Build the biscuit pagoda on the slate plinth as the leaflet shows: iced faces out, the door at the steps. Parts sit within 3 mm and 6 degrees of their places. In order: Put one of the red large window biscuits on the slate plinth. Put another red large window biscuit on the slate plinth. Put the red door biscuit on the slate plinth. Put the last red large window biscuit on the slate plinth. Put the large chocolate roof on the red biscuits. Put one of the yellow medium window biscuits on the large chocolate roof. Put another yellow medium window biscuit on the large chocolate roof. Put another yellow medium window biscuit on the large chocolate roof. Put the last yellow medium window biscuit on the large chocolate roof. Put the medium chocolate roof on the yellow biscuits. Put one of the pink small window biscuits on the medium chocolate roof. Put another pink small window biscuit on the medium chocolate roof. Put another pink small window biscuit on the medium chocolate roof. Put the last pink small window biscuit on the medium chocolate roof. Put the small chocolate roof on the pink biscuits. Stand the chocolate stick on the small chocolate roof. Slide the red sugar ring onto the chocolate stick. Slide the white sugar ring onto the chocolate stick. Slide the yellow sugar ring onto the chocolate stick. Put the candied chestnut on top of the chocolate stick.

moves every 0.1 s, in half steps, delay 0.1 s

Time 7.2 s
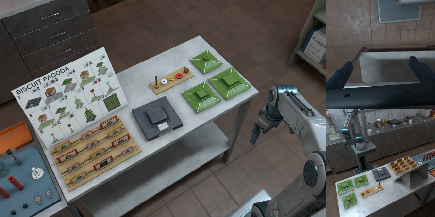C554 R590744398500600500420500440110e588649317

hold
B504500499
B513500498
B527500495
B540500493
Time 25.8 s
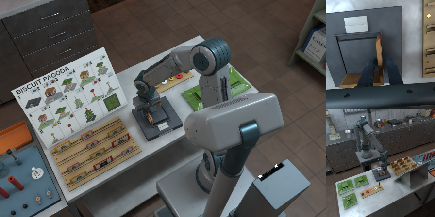C554 R478783446499600500412499453024e534661417

R497448495500504500500
R490446484500514500500
R472456462500530500500
R450470434500552500500
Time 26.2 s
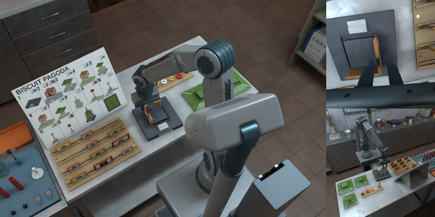C554 R476774444499600500409499459024e536658411

R432484412500568500500
R425498399500576500500
R423506398500578500500
R422510396498580500500e446510483
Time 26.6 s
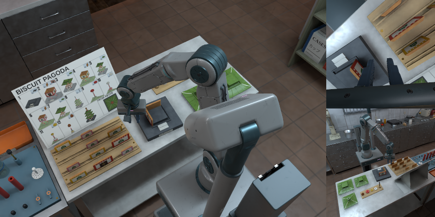C554 R461771423500600501401500512024e526657402

R422512394498580500500e442512484
R422512394498582500500e438516476
R423514398500578502500e437516471
R429514407500572502500
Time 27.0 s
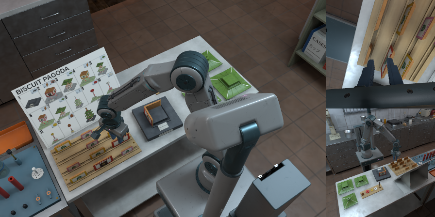C554 R447773404500600500419500558024e517659399

R443516424500558502500
R460520446498536500500
R478518470498518500500
R491508490
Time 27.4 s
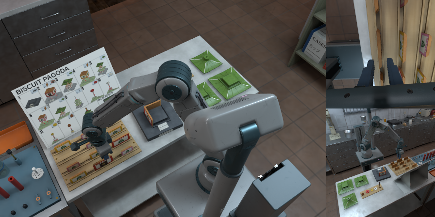C554 R436778389500600499444501583024e504663393

hold
hold
hold
R500522500
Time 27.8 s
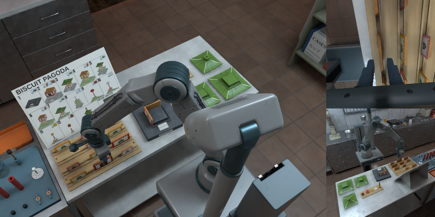C554 R436778389500600499445501583024e504663393

R502544500
R500552500
R500540500
R500522500
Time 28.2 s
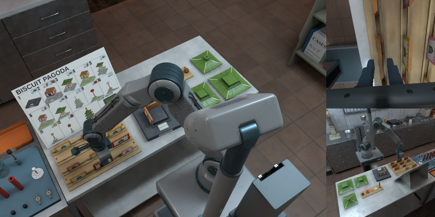C554 R436786389500600499445501583024e500666394

hold
R500502502
R502500501500500502484
hold
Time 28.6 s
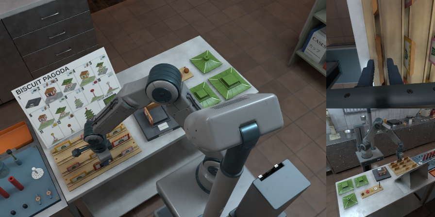C554 R436788389500600499445500583010e499667394

R500498500
hold
hold
hold
R502478501
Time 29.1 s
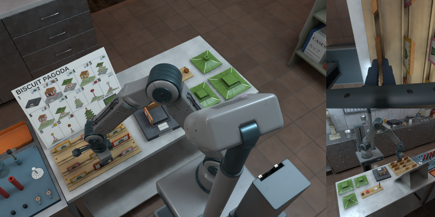C554 R436788389499600499445500583007e499667394

R508454506
R528434522500502500500
R550428543
R574434564500504498500
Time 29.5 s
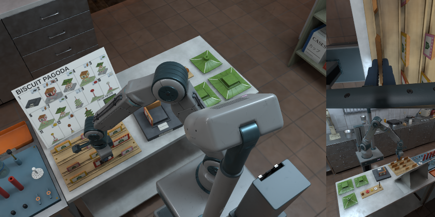C554 R439778392499600499445500584007e509660393

R592448578500504498500
R600462584500506500500
R603470587500506500500
R603476587
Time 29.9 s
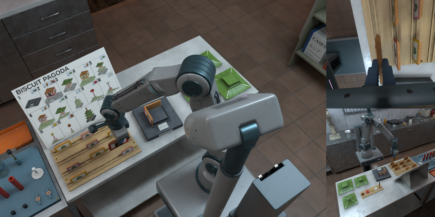C554 R455769406499600499448500585007e523655391

R603478587501504498500
R603478587501504498500
R602480585500506498500
R597486583
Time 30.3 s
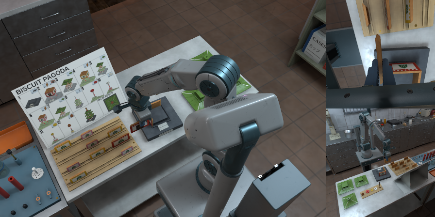C554 R479763426499600500451500587007e538651386

R587496575500504500500
R561510555
R537522532
R516518513
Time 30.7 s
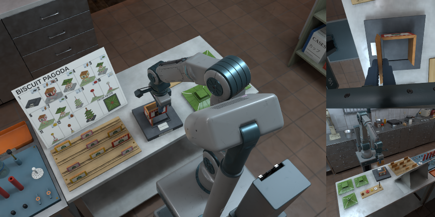C554 R493763439499600499453500588007e541650387

hold
hold
hold
R500520500
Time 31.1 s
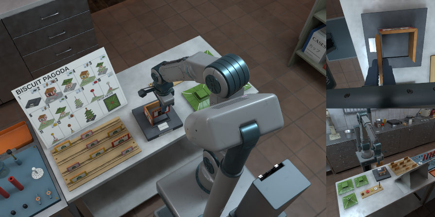C554 R495765440499600500453500588007e540651388

R500542502
R500560502
R498564500
R500552498e484512541
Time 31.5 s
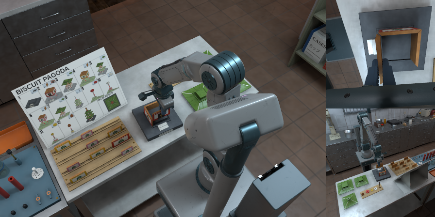C554 R495774440500600500453500588007e536653395

R500532500
R500518502
R499512502
R499510502
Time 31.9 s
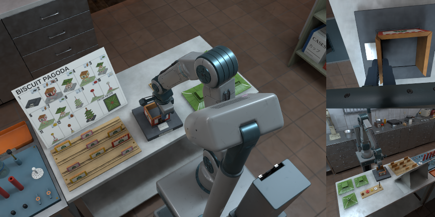C554 R495780440499600500453500588007e535654399

R500510502
R500508500
R500508500
R500506500
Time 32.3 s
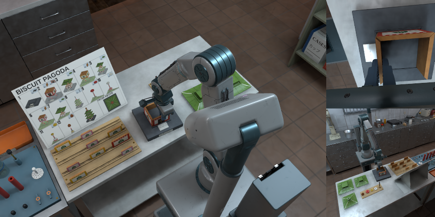C554 R495783441499600500453500588007e533655401

R502504500
hold
R500500500
hold
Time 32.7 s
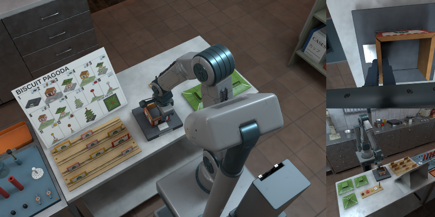C554 R495783441499600500453500588007e533655402

hold
R500500500500502500517
hold
R500500500500500500500
hold
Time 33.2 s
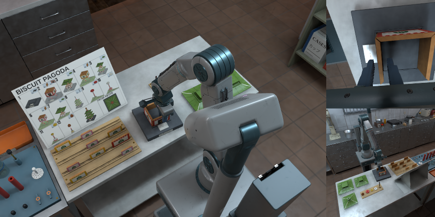C554 R495783441499600500453500588024e533655402

R500486500
R500462500
R492446494
R478446485500498500500
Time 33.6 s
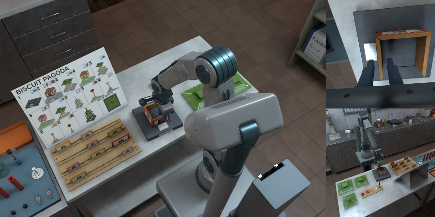C554 R495779441499600500453500588024e535654399

R448460472500496500500
R412476454500494500500
R388494440500492498500
R378508434500492498500
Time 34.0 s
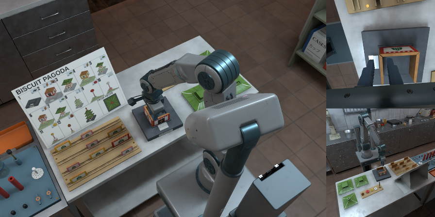C554 R482771433499600500450500587024e535652393

R380516435500492500500
R385520436500494502500
R404522446500494502500
R433524463
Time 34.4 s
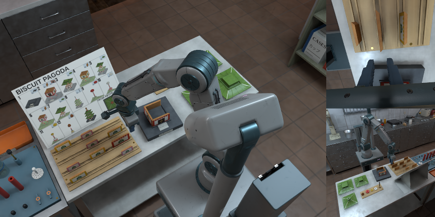C554 R456775419500600500445500584024e519658398

R464520480
R486510493
hold
hold
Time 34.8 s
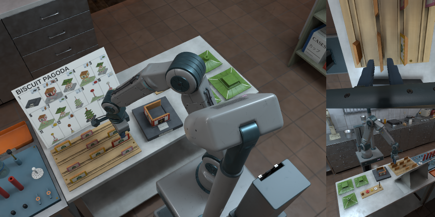C554 R451778416500600500445500584024e514660399

hold
hold
R500522500
R500544500
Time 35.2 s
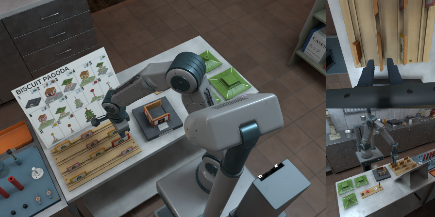C554 R451779416499600500445500584024e514660399

R500552500e475520525
R500540500e481518521
R502524501e488510511
R500510500
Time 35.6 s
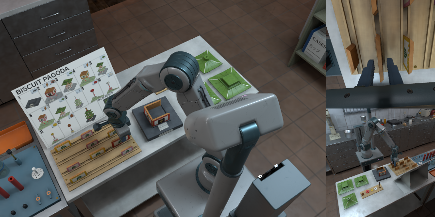C554 R451787416500600500445500584024e510663403

hold
hold
R500500500500500500484
R500500500
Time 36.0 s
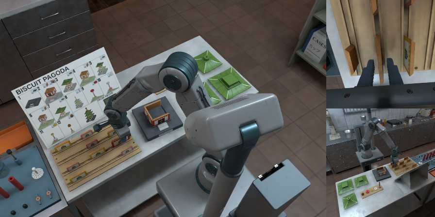C554 R451788416500600500445500584010e509663403

hold
hold
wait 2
R502478501500496500500
R505452503500488500500
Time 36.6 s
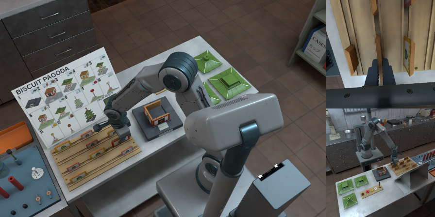C554 R451787416500600500444500583007e510663402

R518426514500468500500
R534414528500446500500
R558418551500428500500
R579432569500418498500
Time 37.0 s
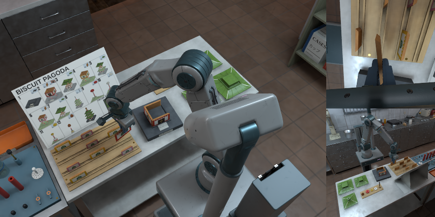C554 R458771422499600500420499560007e523656399

R592452580500414498500
R598466585500414498500
R600476586500414500500
R600484586500414500500
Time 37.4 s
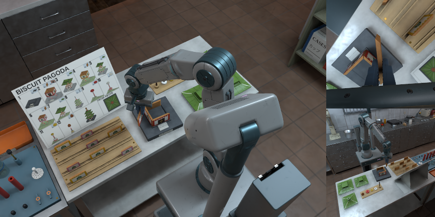C554 R475763437499600500401499511007e534653397

R595494583500420498500
R587504573501430498500
R561516553501452498500
R537522532500474500500
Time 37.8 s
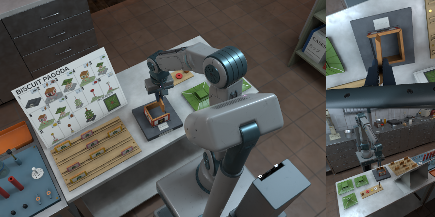C554 R495763454499600500410499457007e541653399

R516518514500490500500
hold
hold
hold
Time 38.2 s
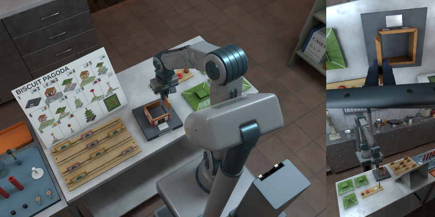C554 R497765456499600500412499453007e542653401

R500520500
R500542500
R500560500e495516545
R500562500
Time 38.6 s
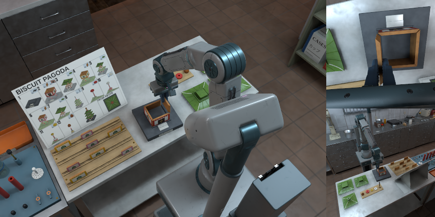C554 R496772456499600500412499453007e541655406

R500550500
R498532499
R498518499
R500512498
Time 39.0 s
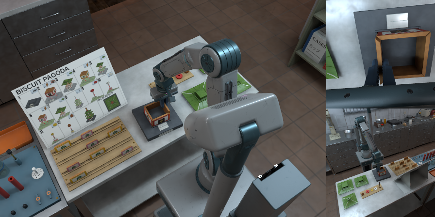C554 R496780455499600500411499454007e539658412

R500510500
R498510500500498500500
R500510500
R500508500
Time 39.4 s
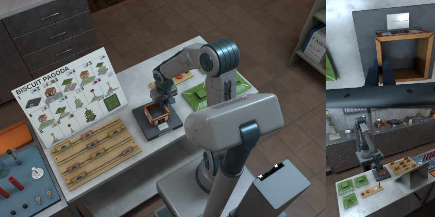C554 R496782455499600500412499453007e539658413

R500506500
hold
R500502500
hold
